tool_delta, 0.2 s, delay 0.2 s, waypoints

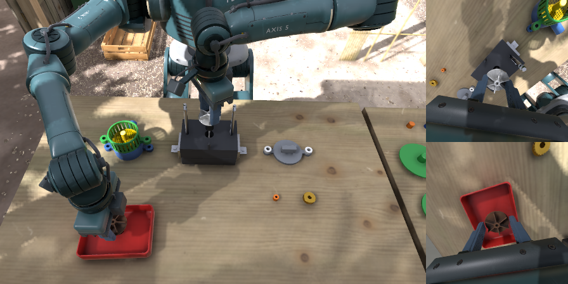R -199 580 205, -1 100 -1, 2 1 100, 53. L 3 482 429, 0 100 1, -49 -1 87, 38. Base. Camera 640, 2 81 58, 100 -2 0

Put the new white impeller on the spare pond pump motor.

R500500500500499501500 L500500506500500501498 B500500500
